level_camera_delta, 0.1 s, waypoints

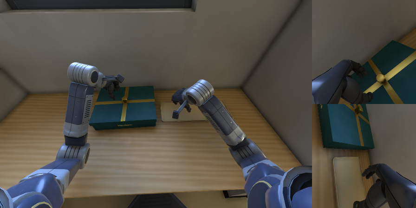R 140 466 407, 38 90 20, -62 9 78, 70, tips 15 5 124, 24 89 125, 7 90 125, -10 40 66, -21 39 60. L -214 416 451, 0 100 7, -1 7 -100, 46, tips 15 -16 125, 23 -77 126, 6 -76 126, -10 -41 61, -22 -40 56. Base. Camera 1414, 0 74 67, 100 0 0

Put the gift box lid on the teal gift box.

R503498497500500500505t500497500i500502500m500502500r500500500l500500500 L465491485504499500512t500509499i500491499m500490499r500501505l501501504 B499500500
